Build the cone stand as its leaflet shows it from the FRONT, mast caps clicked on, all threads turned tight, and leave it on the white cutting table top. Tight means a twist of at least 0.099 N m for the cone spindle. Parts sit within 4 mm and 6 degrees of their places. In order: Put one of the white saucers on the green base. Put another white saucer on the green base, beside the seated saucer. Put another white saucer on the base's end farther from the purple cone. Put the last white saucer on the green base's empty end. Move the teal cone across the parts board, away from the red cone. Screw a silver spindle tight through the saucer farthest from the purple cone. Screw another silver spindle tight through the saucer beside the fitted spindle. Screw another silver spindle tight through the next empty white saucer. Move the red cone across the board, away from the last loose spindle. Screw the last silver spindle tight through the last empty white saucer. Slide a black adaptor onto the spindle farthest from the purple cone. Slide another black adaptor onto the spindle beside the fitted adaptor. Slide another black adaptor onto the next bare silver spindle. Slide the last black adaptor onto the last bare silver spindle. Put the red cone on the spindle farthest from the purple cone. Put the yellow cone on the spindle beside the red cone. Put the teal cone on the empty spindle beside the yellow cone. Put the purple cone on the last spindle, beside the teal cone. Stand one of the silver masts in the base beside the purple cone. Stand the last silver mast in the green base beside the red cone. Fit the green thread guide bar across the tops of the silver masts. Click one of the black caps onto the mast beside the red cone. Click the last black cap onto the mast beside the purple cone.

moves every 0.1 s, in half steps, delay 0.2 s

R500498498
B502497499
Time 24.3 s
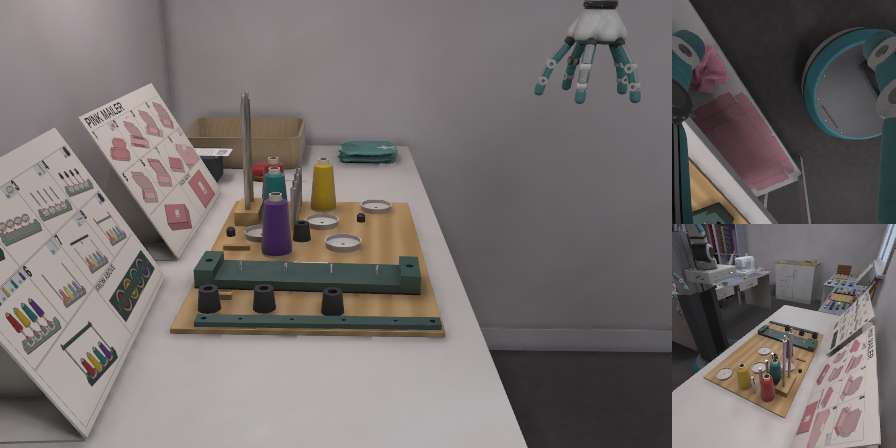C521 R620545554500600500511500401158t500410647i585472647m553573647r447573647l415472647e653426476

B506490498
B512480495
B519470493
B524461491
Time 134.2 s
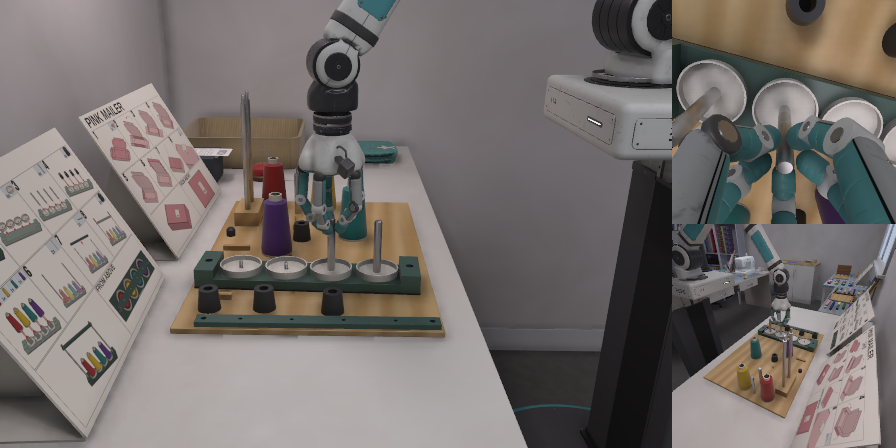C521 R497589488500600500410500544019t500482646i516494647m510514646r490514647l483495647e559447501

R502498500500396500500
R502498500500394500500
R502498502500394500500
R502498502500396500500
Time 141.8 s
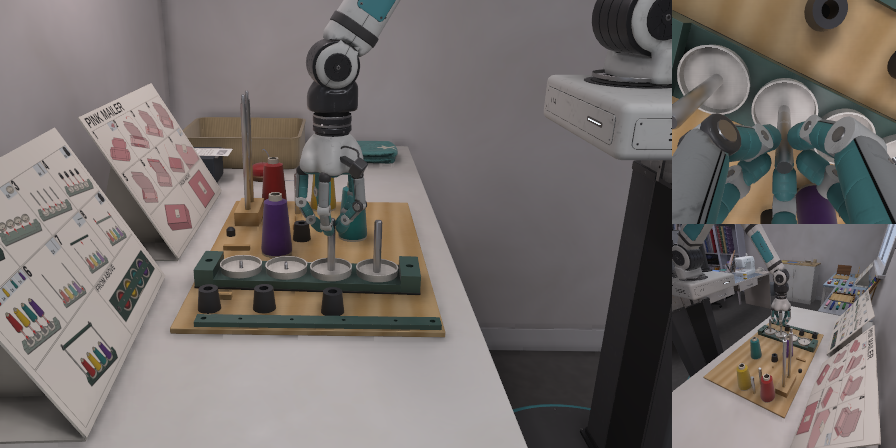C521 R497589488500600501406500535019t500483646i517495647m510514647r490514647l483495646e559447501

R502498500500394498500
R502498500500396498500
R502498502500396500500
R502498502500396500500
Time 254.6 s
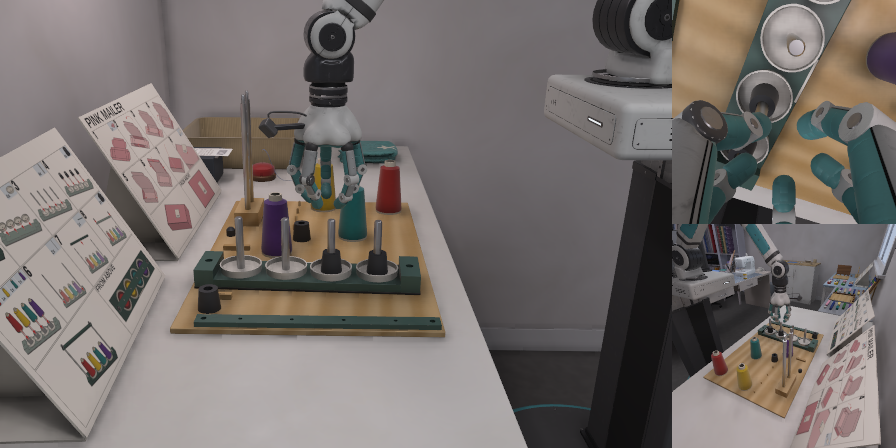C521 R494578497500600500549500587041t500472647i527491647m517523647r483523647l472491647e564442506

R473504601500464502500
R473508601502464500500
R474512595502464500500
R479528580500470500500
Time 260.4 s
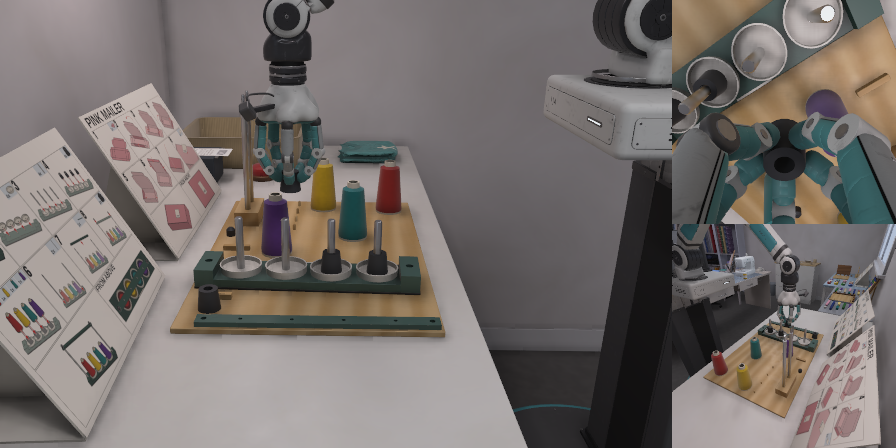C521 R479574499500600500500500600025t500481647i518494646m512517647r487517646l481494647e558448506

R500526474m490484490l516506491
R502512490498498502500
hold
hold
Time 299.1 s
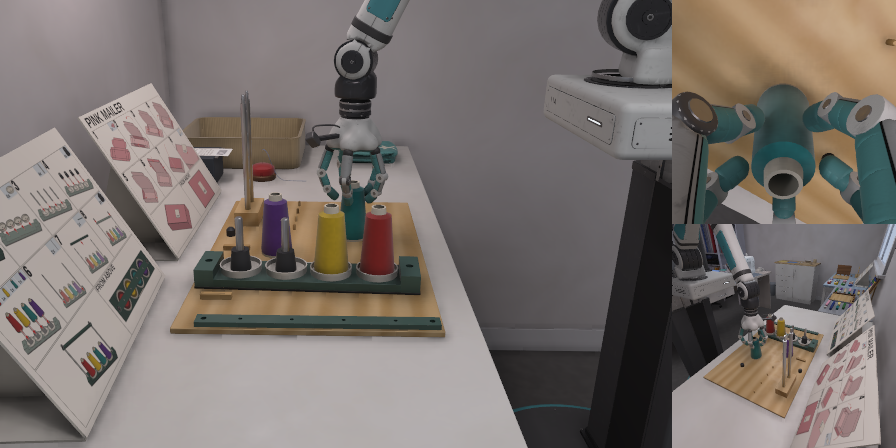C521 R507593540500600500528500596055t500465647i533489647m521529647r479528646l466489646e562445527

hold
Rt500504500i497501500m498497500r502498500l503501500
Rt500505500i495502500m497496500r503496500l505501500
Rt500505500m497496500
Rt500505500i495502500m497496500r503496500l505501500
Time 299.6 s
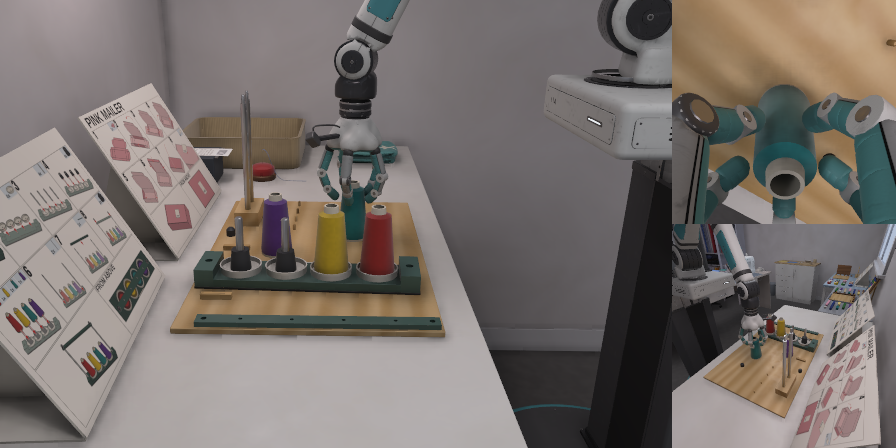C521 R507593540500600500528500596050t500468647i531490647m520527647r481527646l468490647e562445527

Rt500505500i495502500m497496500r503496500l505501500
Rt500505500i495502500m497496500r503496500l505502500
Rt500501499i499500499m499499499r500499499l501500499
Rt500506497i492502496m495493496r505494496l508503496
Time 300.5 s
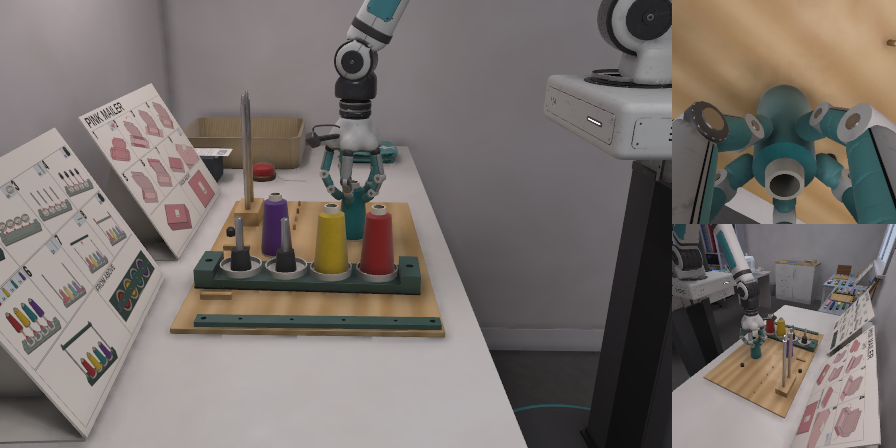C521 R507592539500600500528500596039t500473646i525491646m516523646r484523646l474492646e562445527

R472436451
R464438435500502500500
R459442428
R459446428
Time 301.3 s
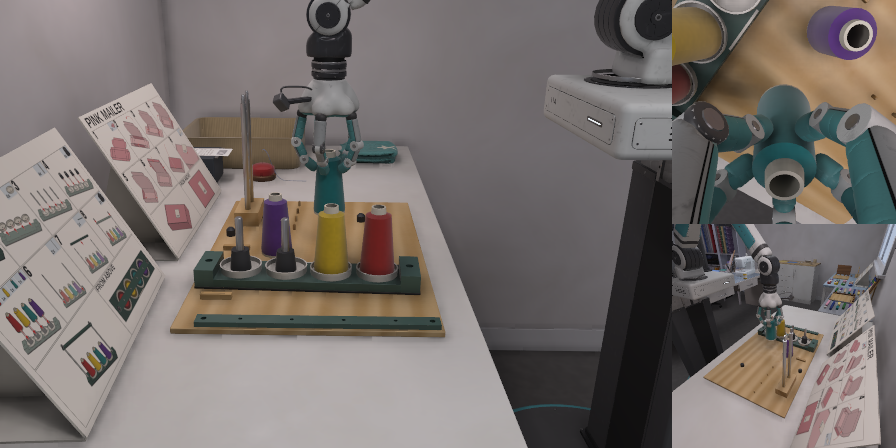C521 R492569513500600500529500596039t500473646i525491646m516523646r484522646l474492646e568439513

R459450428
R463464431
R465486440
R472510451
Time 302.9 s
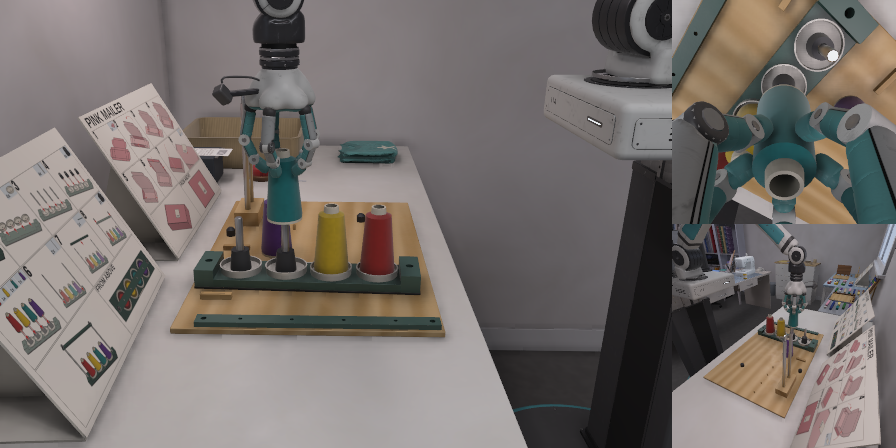C521 R477568489500600500530499595039t500473646i525492646m516523646r484522646l474491646e559448503

R502566500
R504550501
R504534503
R502522502
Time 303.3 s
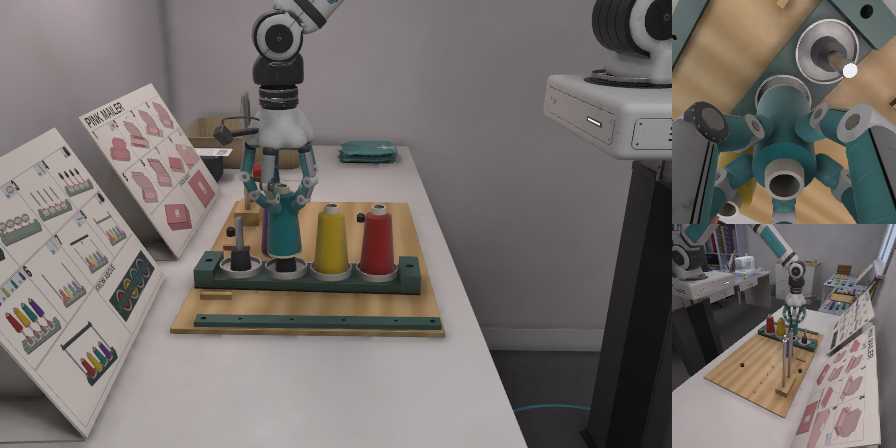C521 R477583489501600500530499595039t500473646i525492646m516523646r484522646l474491646e553454501

R502514502
hold
R502500502
hold
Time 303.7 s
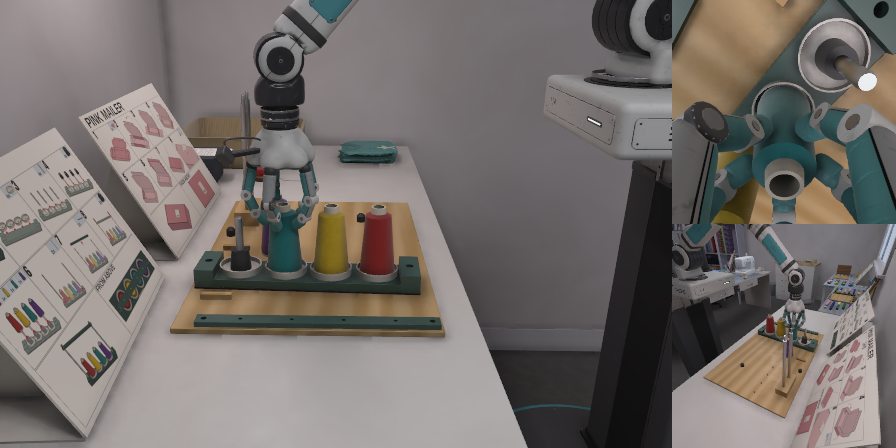C521 R477588489501600500530499595039t500474646i525492646m516523646r484522646l474491646e551456501

hold
R502498502
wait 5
Rm491483491
hold
Rt500509496i489505495m494488494r507490495l512503495
Rt500503499i497501499m498497499r502497499l504501499
R502500500500502500500t500499500i501500500m500501500r500501500l499500500
hold
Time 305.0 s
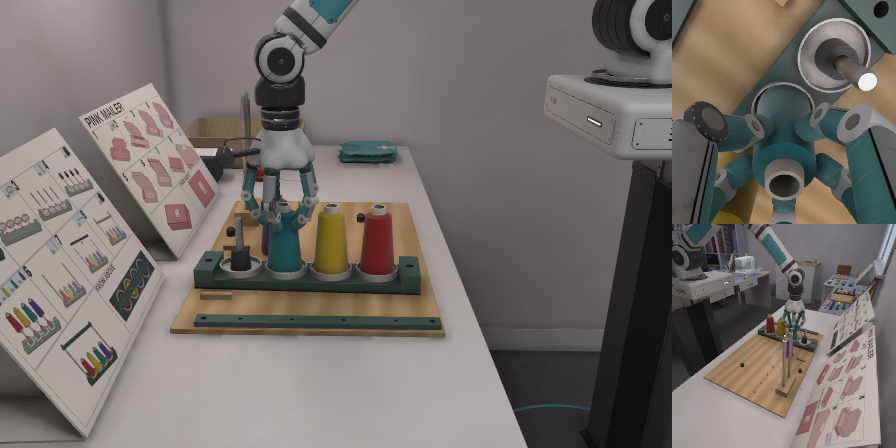C521 R477588489500600500530500595040t500473646i526491646m517523646r484523646l473491646e551456501

R502500500500502500500t500499500r500500499
R502498502t500499500i501500500m501500500r499500500l499499500
R502490502t500497500i503499500m502502500r498502500l497499500
R501464506t500493500i507498500m504505500r496505500l494497500
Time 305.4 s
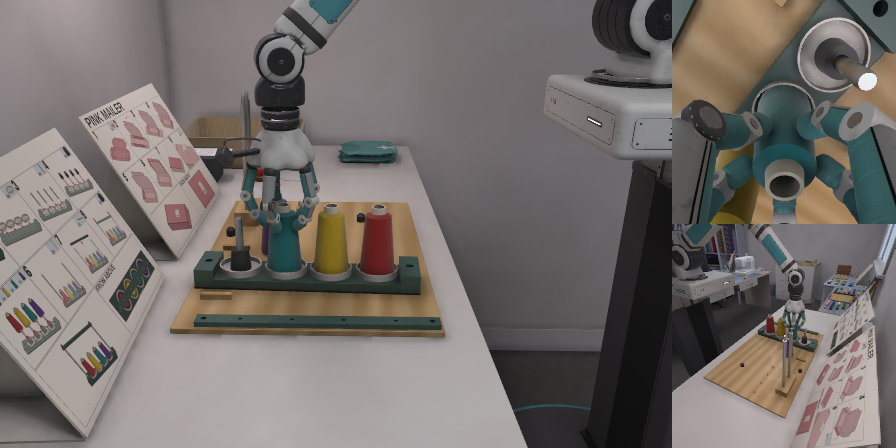C521 R477588489500600500531499595043t500471647i527491646m517525647r483524646l471491646e551456501

R500438514498498502500t500494500i506498500m503504500l495498500
R497428532i504499500r498503500l497499500
R494438552
R488466571
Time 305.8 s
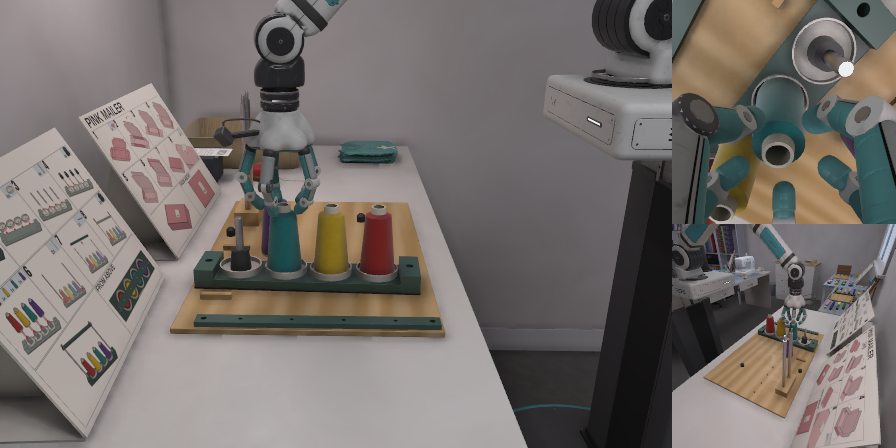C521 R476577492499600500530501595055t500465647i533489646m521529647r479529646l466489646e556450504

R486496585
R485518593
R485528589r500500501
R490534571
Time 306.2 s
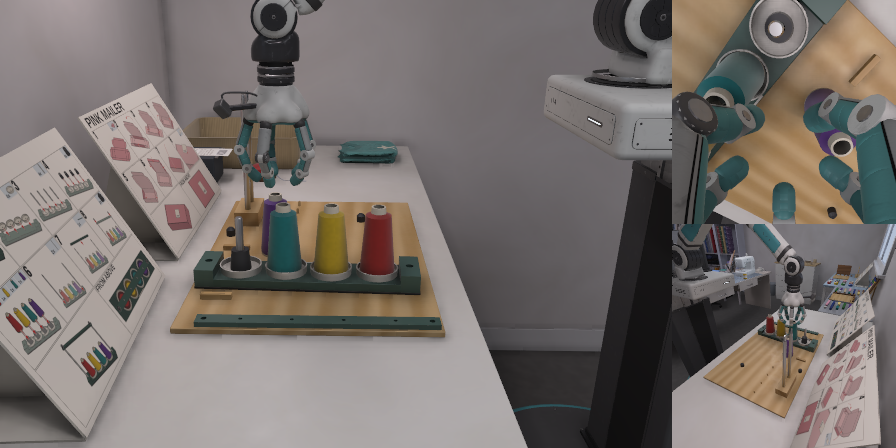C521 R473575509500600499530501595055t500465647i534489646m521529647r479529646l466489646e555451512

R494534550
R498520524
hold
hold
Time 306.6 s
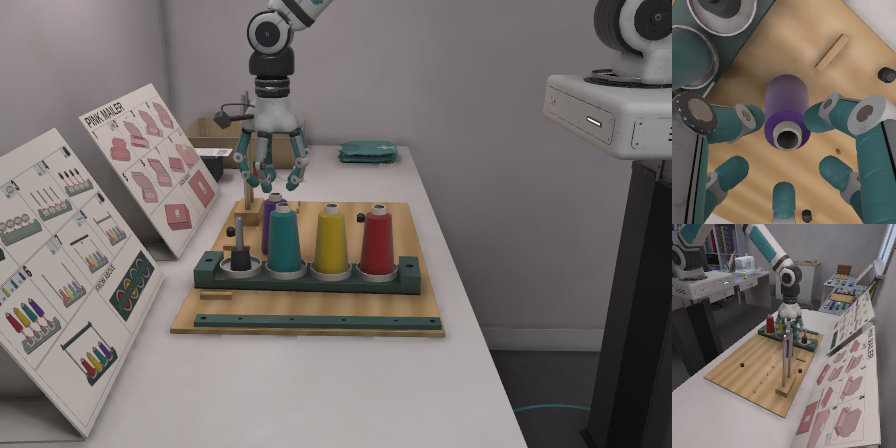C521 R471581520500600499530501595055t500465647i534489646m521529647r479529647l466489646e551455517

R502498502
R502502502
R502514502
R502526502
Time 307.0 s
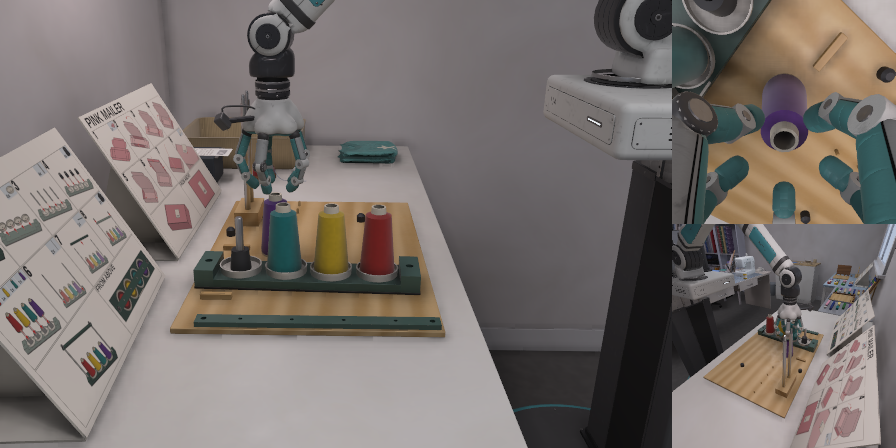C521 R471582520500600499530501595055t500465647i534489646m521529647r479529647l466489646e551455517

R502536502
R502540502
R502538500
R502528500
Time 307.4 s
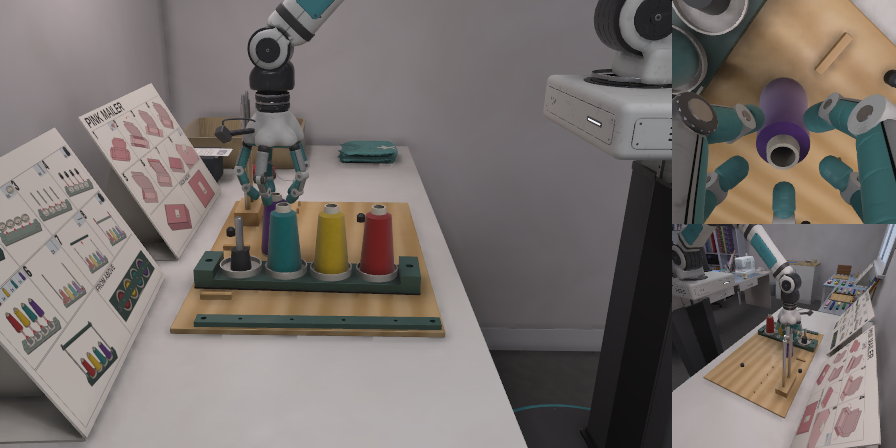C521 R471590520500600500530500595055t500465647i534489646m521529647r479529647l466489646e548459517

hold
R502502502
hold
hold
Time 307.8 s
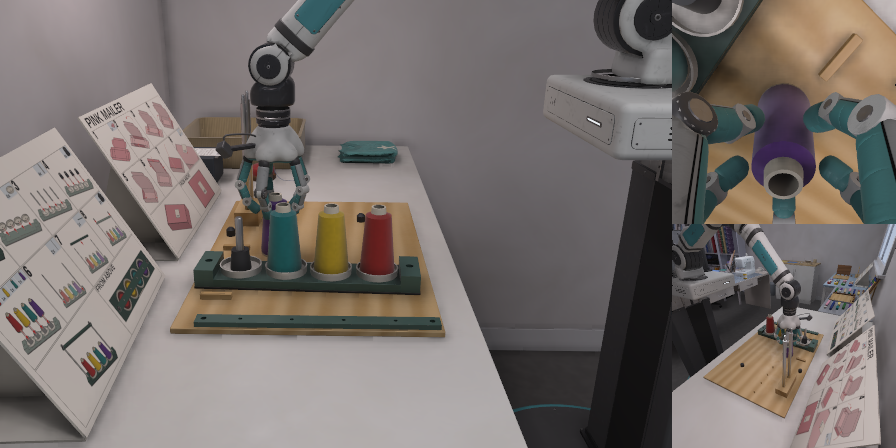C521 R471593520500600500530500595055t500465647i534489646m521529647r479529647l466489646e547461517

Rt500502500i499500500m499498500r502498500l501500500
Rt500505500i496501500m497496500r503495500l504501500
Rt500505500m497496500r503495500
Rt500505500i496501500m497496500r503495500l504501500
Rt500505500i496501500m497496500r504495500l504502500
Rt500505500i496501500m497496500r504495500l504502500
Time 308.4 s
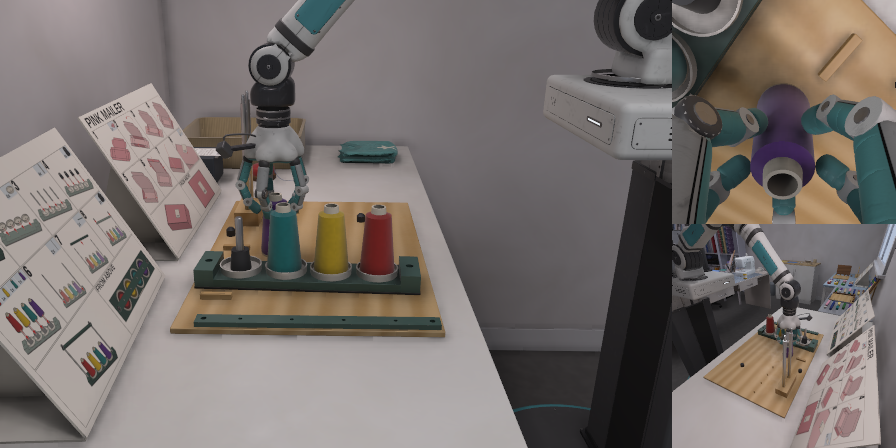C521 R471593520500600500530501595046t500469647i531490646m518525647r482525647l469490646e547462517

Rt500500499i496501500m498498500r501499499l504502500
Rt500499499i496502500m500500499l500499500
Rt500505498i497501498m496495497r505494497l504501498
R502498500t500511496i491503495m492489494r509488494l511503495
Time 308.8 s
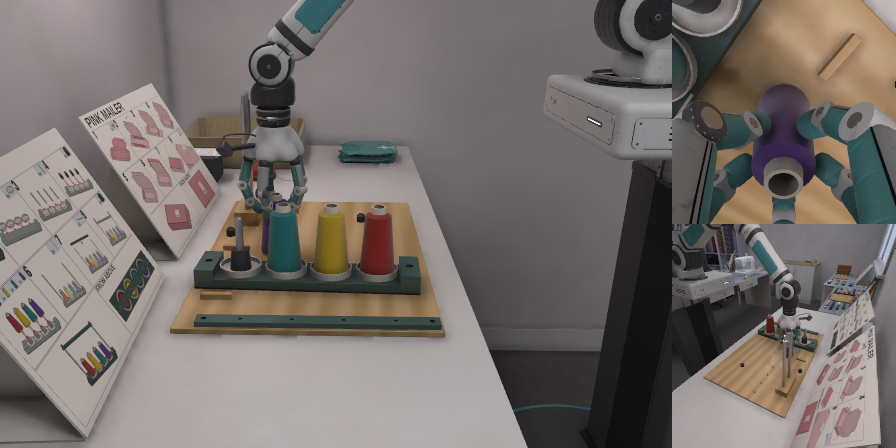C521 R471593520500600500530500595043t500470647i527491647m517524647r483523647l472491647e547461517

Rt500515495i484505492m488484492r513483491l517506492
Rt500515494i483506492m488483491r513482490l518506492
R502490500m488484491
R497466491l517505492
R493440481502502500500
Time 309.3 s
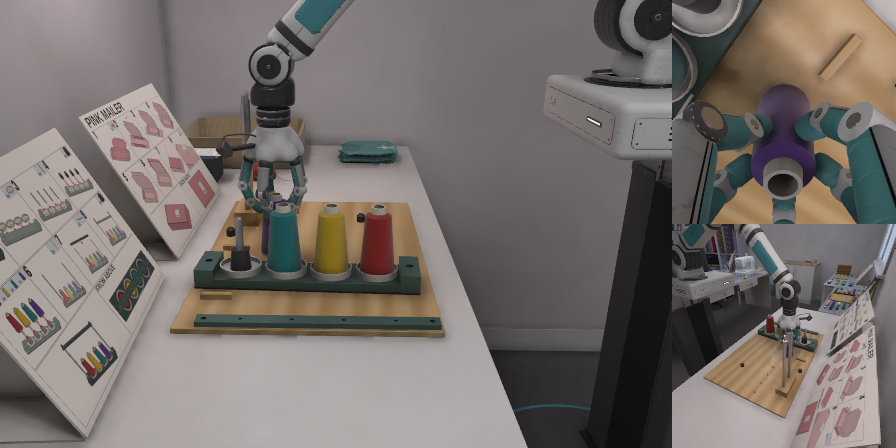C521 R471593520500600499530501595039t500472647i526491646m516522647r484522647l474492646e547461517

R487420466
R481412452
R479410446
R477414444
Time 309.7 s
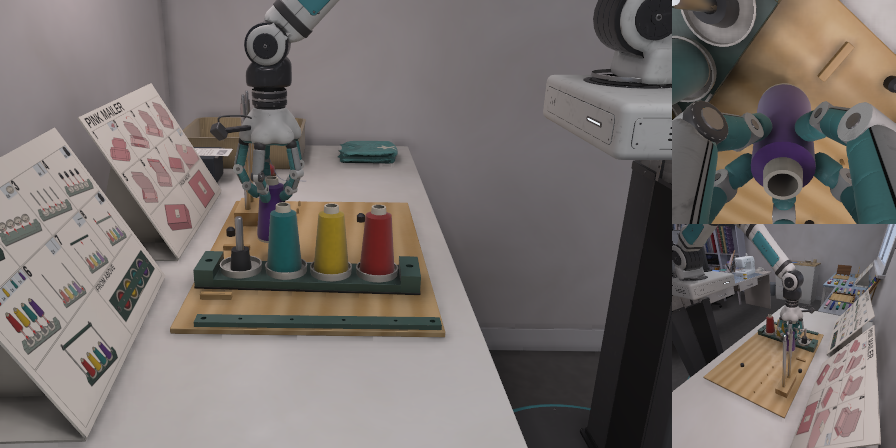C521 R468577513500600501531500595039t500472647i526491646m516522647r484522647l474492646e551455513

R477418444498502498500
R479430446
R479460446500502500500
R480492448
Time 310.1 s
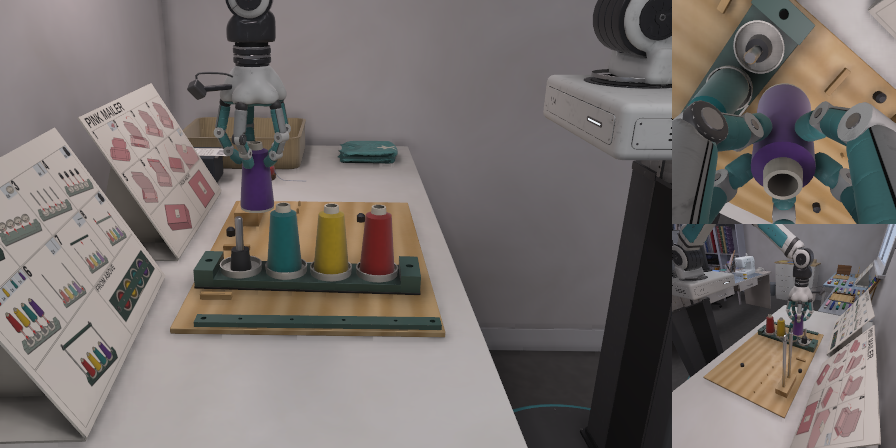C521 R464562502501600500532500595039t500472647i526491646m516522647r484522647l474492646e554452508

R485518457
R489526470
R494518485
hold
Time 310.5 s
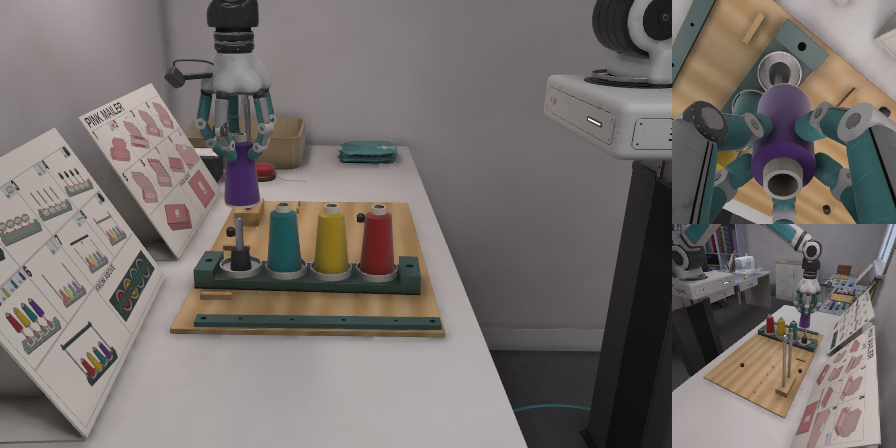C521 R459562491501600501533499595039t500472647i526491646m516522647r484522647l474492646e551457503

Rt500515493i485507493l517504492
hold
hold
hold
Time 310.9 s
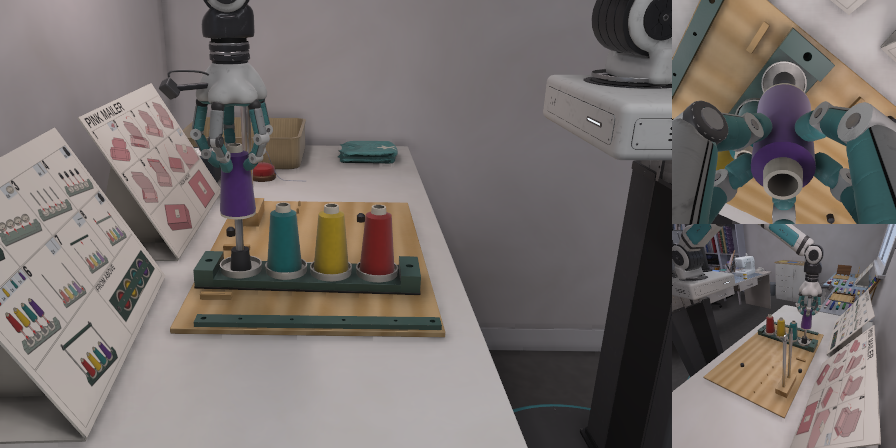C521 R459563490500600501533499595039t500472647i526491646m516522647r484522647l474492646e550457503

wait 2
R502508502
R502524502
R502548502
R502566502
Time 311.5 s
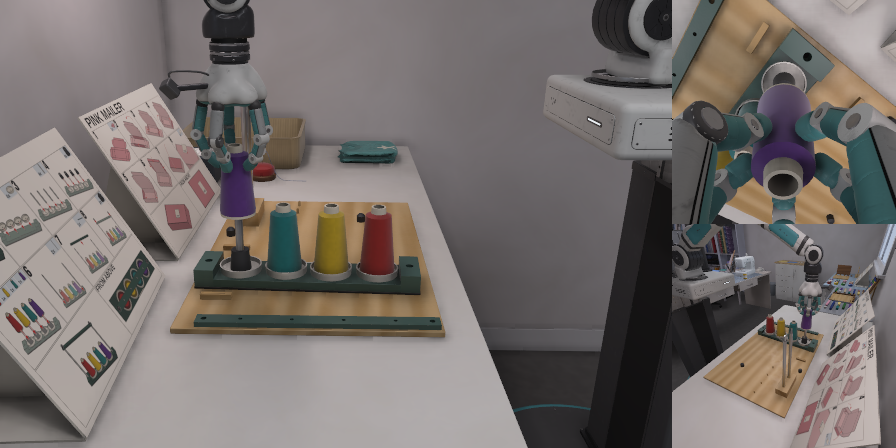C521 R459565490500600501533499595039t500472647i526491646m516522647r484522647l474492646e549458503

R502572502
R502566502
R502550502
R504536503
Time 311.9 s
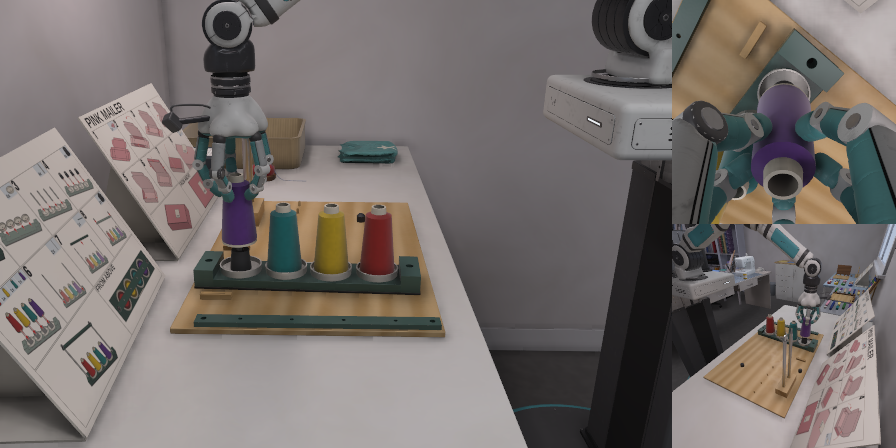C521 R458581490501600501533499595039t500472647i526491646m516522647r484522647l474492646e545466502

R502522502
R504514503t500516493m489484491r513482489l517503492
R502504502
hold
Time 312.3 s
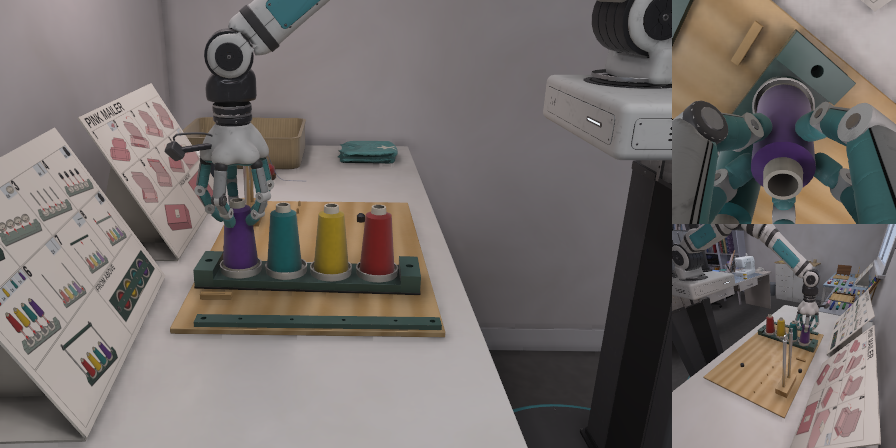C521 R458587490500600501533499595039t500472647i526491646m516522647r484522647l474491646e543469502

R502498500
hold
hold
hold
Rt500508497i492503497m494492496r507490495l509502497
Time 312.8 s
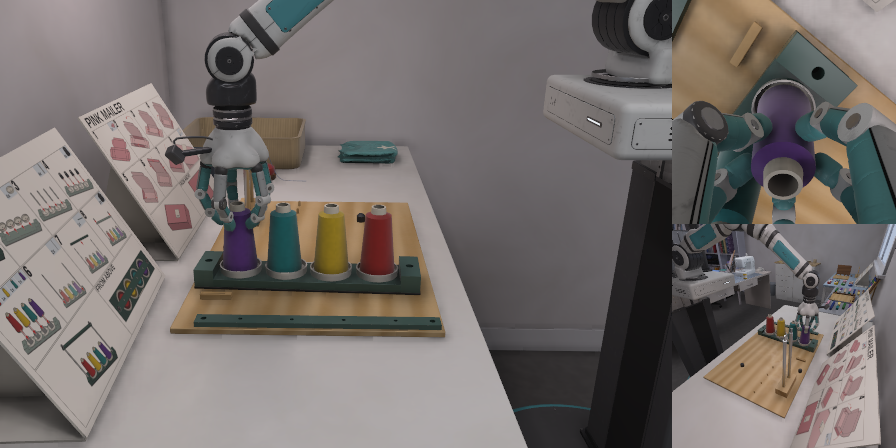C521 R458588490500600500533499595039t500472647i526492646m516522647r484522647l474491646e543469502

R502498502500502500500t500499500i499500500m500499500r500499500l501500500
Ri501500500m500501500r500501500l499500500
R502498502500502500500
Rt500500499i501500499m500500499r500500499l500500499
R504492503t500499500m501500500r499500500l499499500
R504472503t500495500i505499500m503504500r497504500l496498500
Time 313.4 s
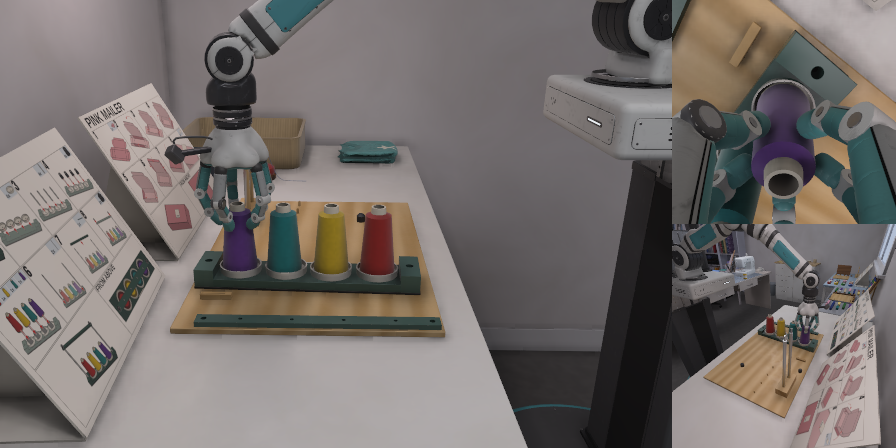C521 R458588490500600501534499594043t500471647i528491646m517524647r483523648l472491647e543469502

R502454502500498502500t500494500m503505500r496505500l494498500
R502464500t500496500m502504500r497504499l496499500
R502486500t500499500l499500500
hold
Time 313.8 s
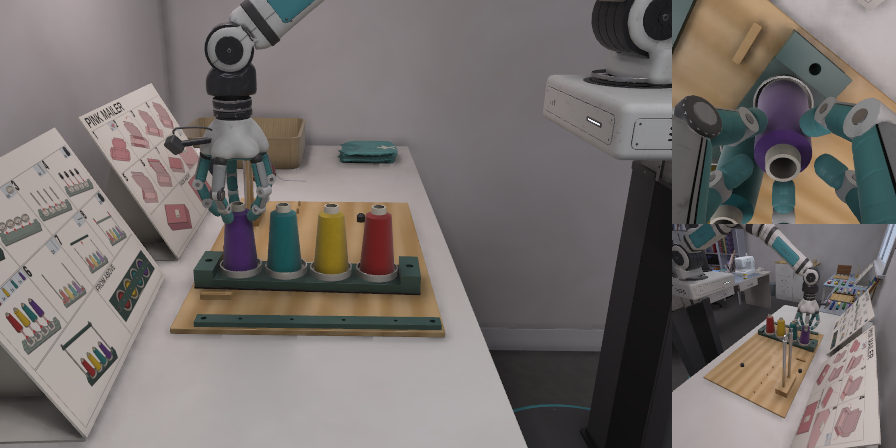C521 R459582490499600501533500594052t500465647i532490646m520527647r480527647l468489646e545465502

hold
Ri501499500l499500500
Rt500492502i511496503m505506502r496506502l489496503
Rt500478504i537488504m515520504r485521505l463488504
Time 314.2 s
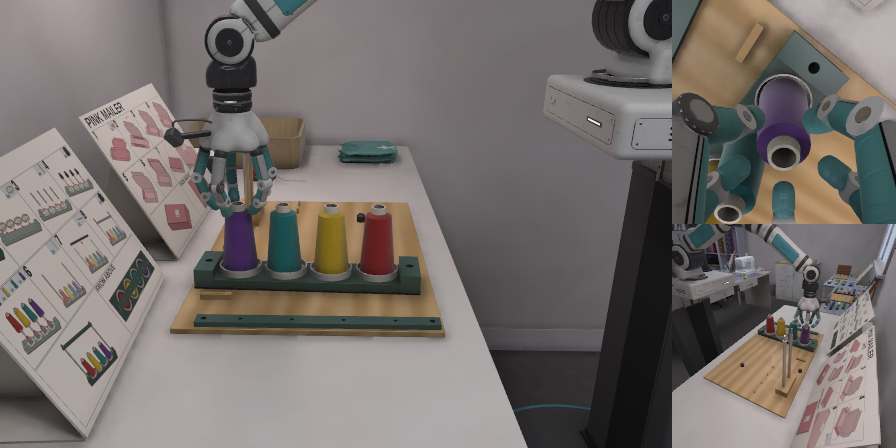C521 R458581490500600501533500594054t500465647i533490646m520528647r479528646l468490646e545465502

Rt500460503i560481495m526535502r477531503l440480495
Rt500458499i564479482m527536498r473537498l436479482
Rt500469495i545485479m519526495r481526495l455485479
Rt500484496r490515496
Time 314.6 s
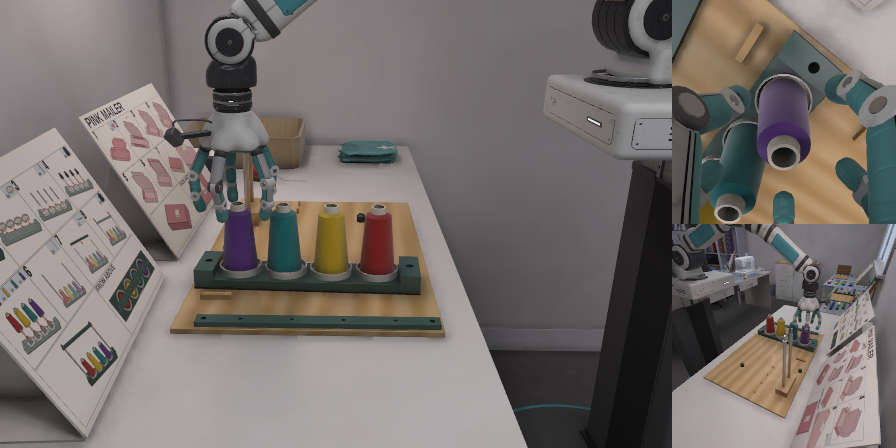C521 R459581490500600501533500594131t500426651i590471645m544560651r457558651l410471645e545465502

Rt500493498i507498494l493498494
Ri503499497l496499497
Rt500502500m499500500r500500499
R501492504t500511500i503499497m497497500r502496500
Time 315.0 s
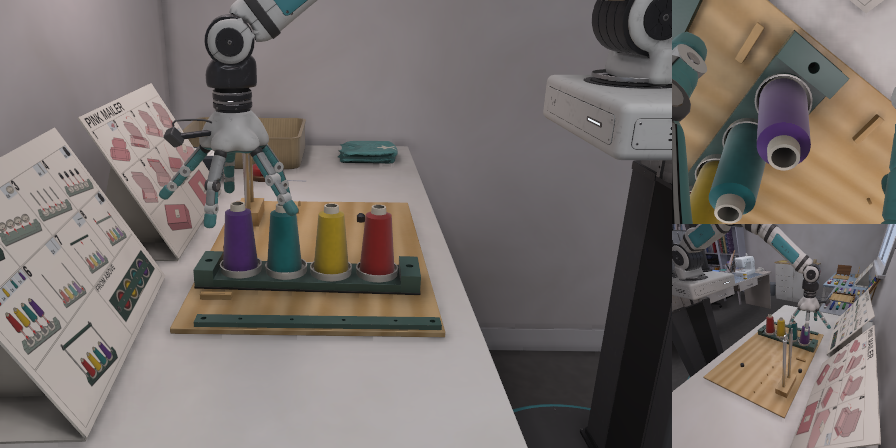C521 R459581490500600501533500594158t500410647i610464631m553572647r447573647l389464631e545465502

R501484508498498500500t500512500m496494500r504494500
R502478514t500510500m495492500r505492500
R501476518t500507500m494492500r506492500
R500474522500498498500t500505500m494492500r506492500
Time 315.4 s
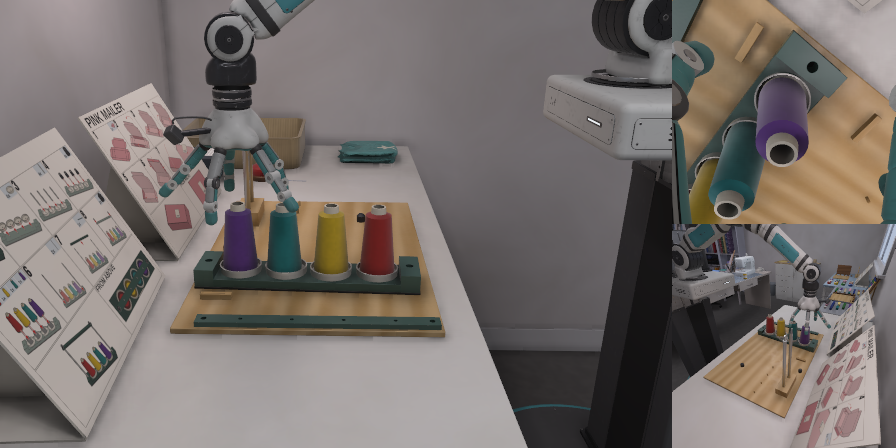C521 R458579491500600500532500595145t500422647i611464631m548566647r452566647l388464630e546464503

R500474526t500504500m494491500r506492500
R499474530500498500500t500504500m494491500r506491500
R501472533500498500500t500505500m494491500r506492500
R500472535500496500500t500506500m493491500r506491500
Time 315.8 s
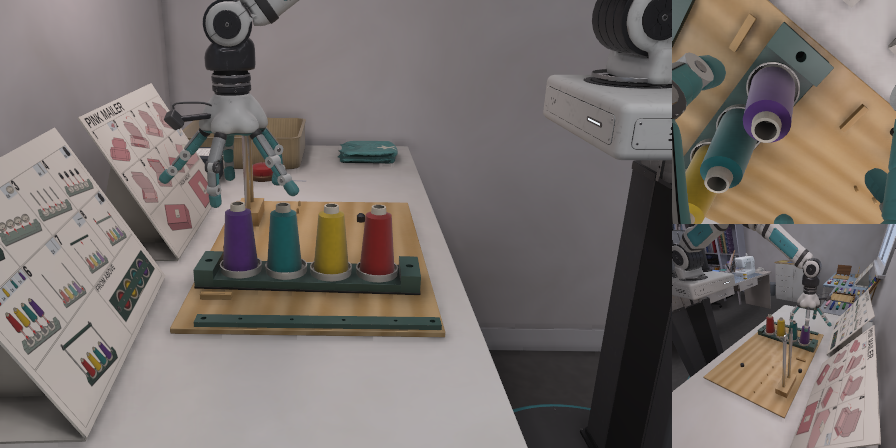C521 R458574497500600500531500595124t500429647i611464631m541556647r459556647l388464630e547462506

R498472534t500507500m493491500r507491500
R498474534500498500500t500508500m493491500r507491500
R500476535500498500500t500508500m493491500r507491500
R500476536500496500500t500508500m493491500r507491500
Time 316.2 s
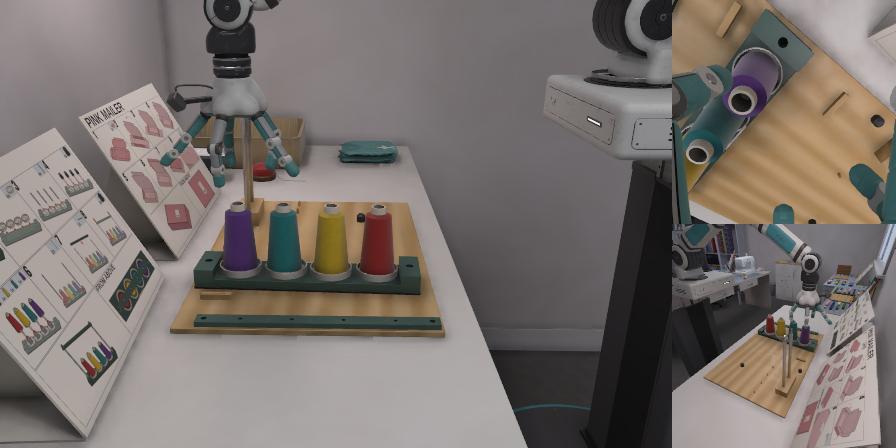C521 R457569503500600500529500596104t500436647i611464631m533546647r466547647l388464630e548459509

R500474536t500508500m493491500r507491500
R498474536500498500500t500508499m493490499r507491499
R498476534500496500500t500509499m493490499r507491499
R500478536t500510500m493490500r507490500
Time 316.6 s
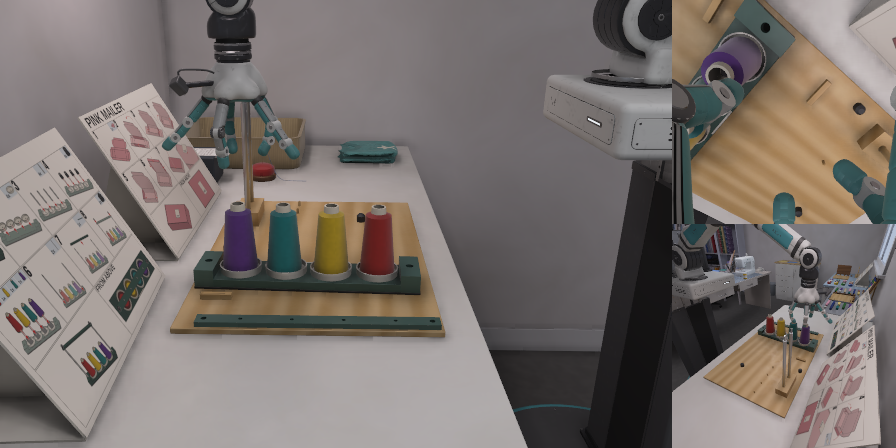C521 R457564510501600500527500596079t500446647i611464631m525535647r474536647l388464630e549457512

R500478536500498500500t500511500m493491500r507490500
R500476536500498500500t500511500m493491500r507490500
R500476536500496500500t500511500m494491500r507491500
R498476534t500511500m497495500r503495500
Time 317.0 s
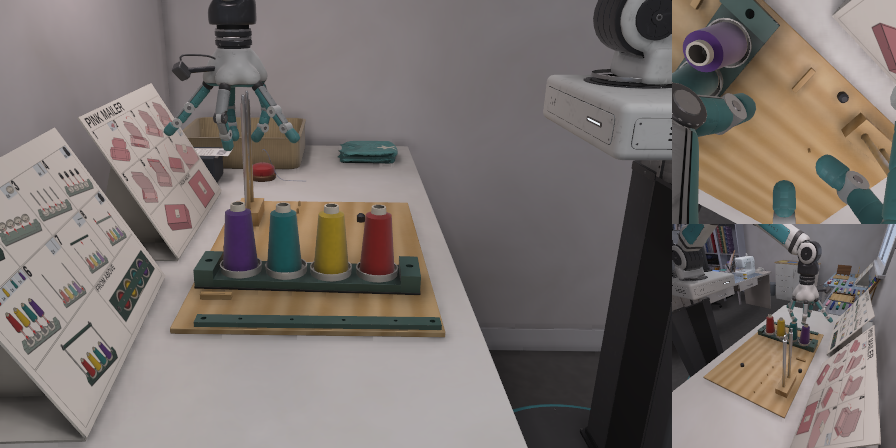C521 R456559518501600500525500597052t500459647i611464631m517524647r482525647l388464630e550456516

R498476534500496500500t500511500m497496500r503495500
R500476536t500511500
R500476536500498500500t500501499m498498499r502498499
R500476536500498500500t500504497i500500499m497495497r504495497l501500500
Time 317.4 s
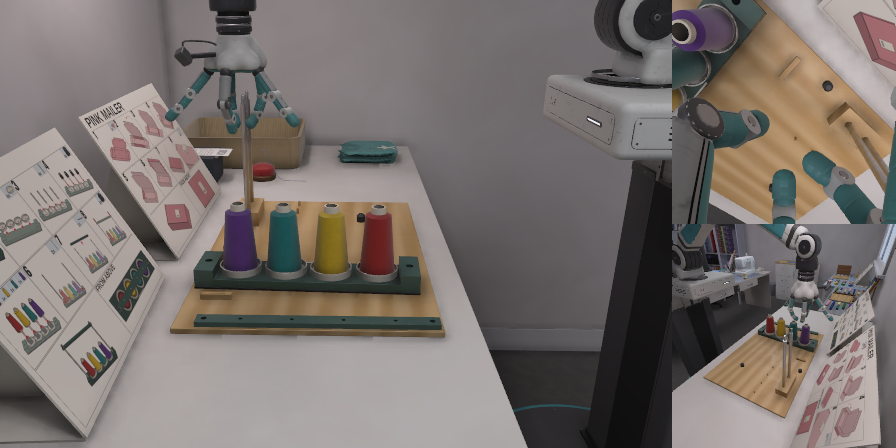C521 R456554525501600500522500598031t500473647i611464631m512517647r487517647l388464630e551455519

R498478534500496500500t500502500i502500498m500499500r501500500l499500499
R498478534i502499498m501501501r499501501
R500476536502498500500t500502501
R500476536502496500500t500501499i503499497m499499499r501499499
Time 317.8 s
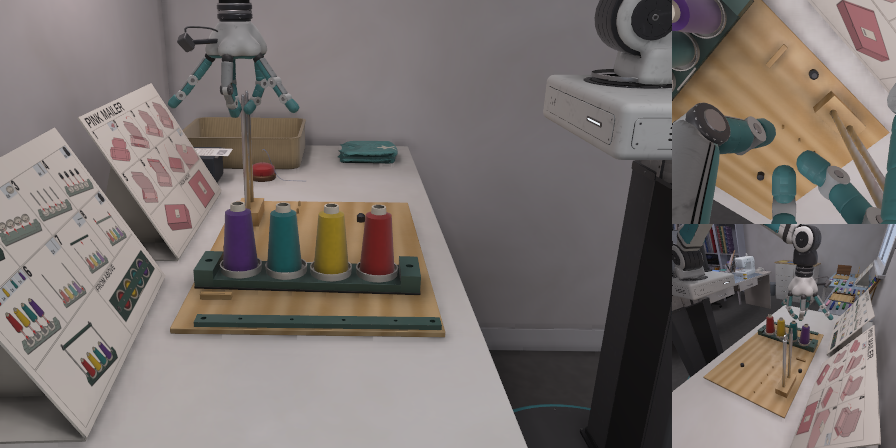C521 R455550532501600499520500598023t500477646i609465632m511515646r490515646l391464632e551455522

R500476535500496500500t500501500i503499497m501501500r499501500l496499497
R500478535t500501501m500501500
R498478534500498500500r499501501l498499498
R498476534500496500500
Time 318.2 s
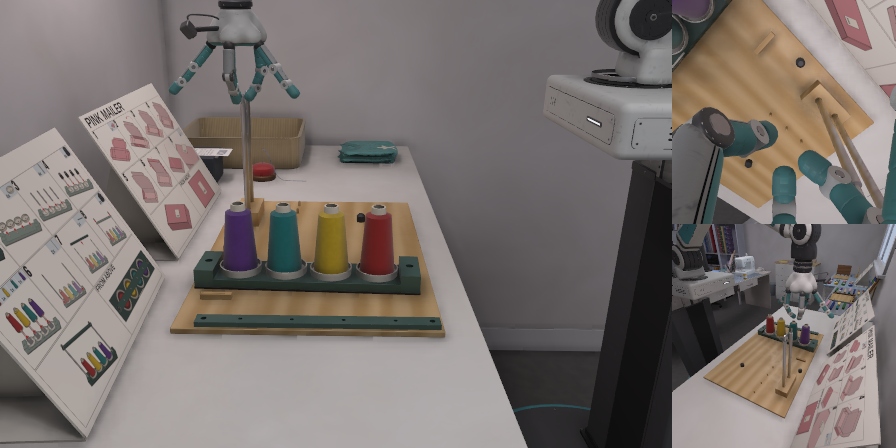C521 R455545540501600500518500598024t500479646i611464631m511516646r489516646l388464630e552455525

R500478536
R500482535500498502500
R499486530500496500500
R499490530
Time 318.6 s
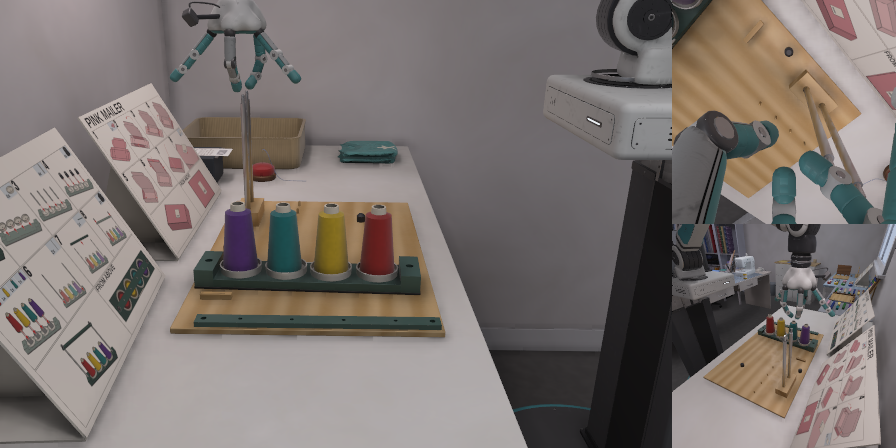C521 R454540548500600500516500599025t500480647i611464631m511516646r488517647l387463629e552456528

R501498531500498500500
R501502529
R501504529500498500500
R500504526500496500500
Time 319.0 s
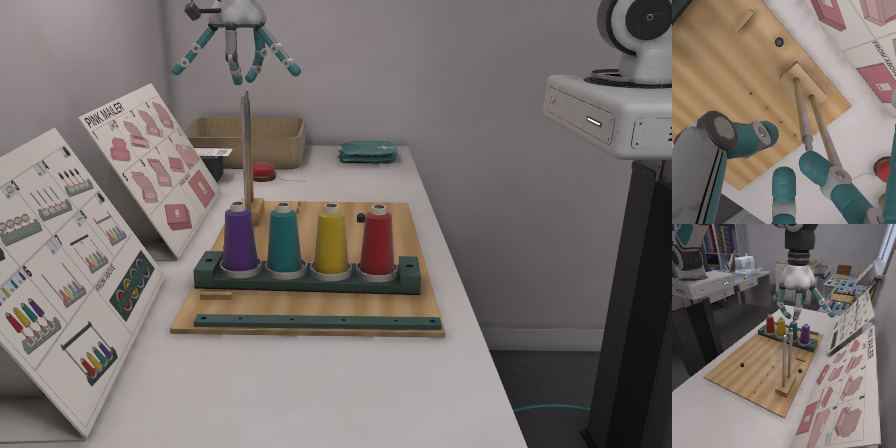C521 R454539554501600500514500599025t500480647i611464631m511516646r488516647l387463629e551458531

R498506522
R501510516
R502512514
R503506509
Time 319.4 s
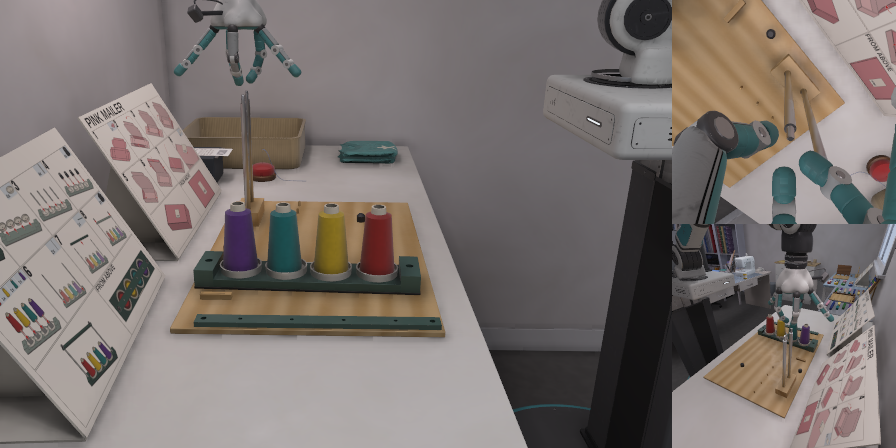C521 R453541559501600500512500599025t500480647i611464631m511516646r488516647l387463629e550461533

hold
hold
hold
hold
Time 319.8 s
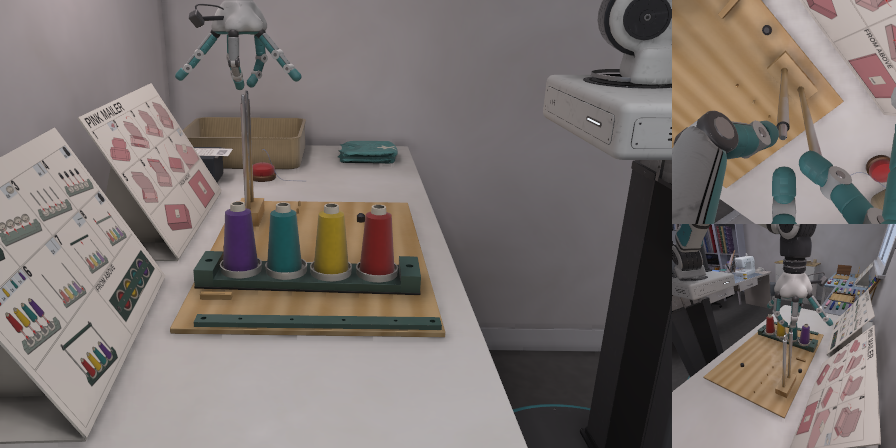C521 R453543560501600500512500599025t500480647i611464631m511516646r488516647l387463629e549461533

R502498498
hold
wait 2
R502516500
R502538498
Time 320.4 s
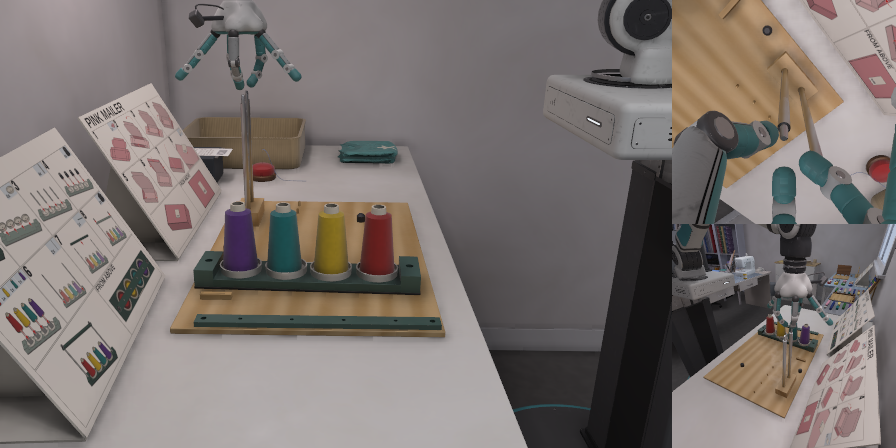C521 R453543560501600500512500599025t500480647i611464631m511516646r488516647l387463629e550461533

R502562498
R502574500
R502572500
R502560500
